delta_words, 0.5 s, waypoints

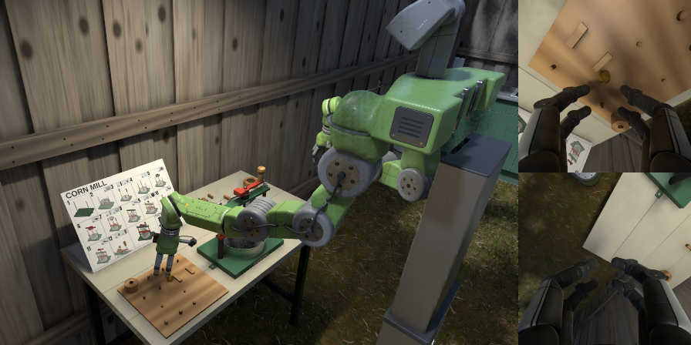R 320 642 1372, 2 99 14, -99 0 12, 19, tips 18 -18 146, 18 18 146, -18 18 146, -18 -18 146. L -262 872 941, -18 98 -1, 7 0 -100, 42, tips 19 29 147, 18 -29 146, -18 -28 146, -18 28 146. Base. Camera 932, 3 46 89, 100 -7 0

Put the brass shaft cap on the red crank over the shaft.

R right 0 tipaway 0 open 1t500500500i500500500m500500500r500500500 L right 2 down 20 away 1 tipaway 0 close 12t499495498i500505499m500505499r500495499 B500500500
